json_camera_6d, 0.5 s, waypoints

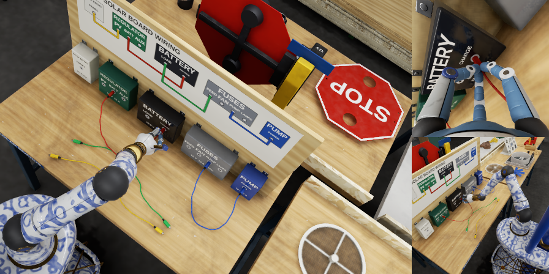R -197 -8 1625, 35 -35 87, -44 76 49, 2, tips 0 -8 145, 9 3 147, -10 2 147. Base. Camera 1523, 21 -46 -86
{"arm": {"position": [-0.197, -0.008, 1.625], "rotation": [0.827, 0.550, -0.115, -0.435, 0.757, 0.487], "gripper": 0.002, "thumb": [0.000, -0.008, 0.145], "index": [0.009, 0.003, 0.147], "middle": [-0.010, 0.002, 0.147]}, "base": [0.000, 0.000, 0.000]}

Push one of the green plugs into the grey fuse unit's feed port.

{"arm": {"position": [-0.198, -0.006, 1.624], "rotation": [0.828, 0.549, -0.116, -0.435, 0.758, 0.485], "gripper": 0.035, "thumb": [0.000, -0.025, 0.146], "index": [0.022, 0.013, 0.146], "middle": [-0.021, 0.013, 0.146]}, "base": [0.000, 0.000, 0.000]}
